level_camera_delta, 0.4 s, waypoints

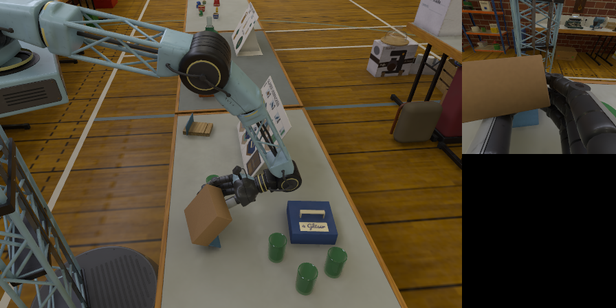R -89 794 757, -94 33 -8, -8 0 100, 0, tips 0 -10 176, 30 7 178, 0 10 178, -30 7 177. Base. Camera 893, -1 62 79, 100 1 0

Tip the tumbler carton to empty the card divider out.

R484483499503501470500t500521489i500491496m500486493r500490496 B500500500
